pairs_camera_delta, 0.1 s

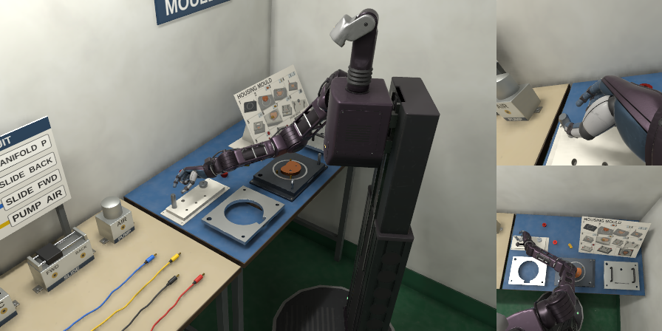R -247 80 1612, -59 79 -14, -69 -41 60, 20, tips 13 17 104, 13 62 106, 6 37 62, -8 34 56, -18 33 50. Base. Camera 1070, 0 -82 -57

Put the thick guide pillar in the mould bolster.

position x=-1 y=+3 z=+0 grip=+1 thumb thumb_x=+0 thumb_y=+0 thumb_z=+0 index index_x=+0 index_y=+0 index_z=+0 middle middle_x=+0 middle_y=+0 middle_z=-1 little little_x=+0 little_y=+0 little_z=-1 | base forward=+0 left=+0 turn_left=+0.0
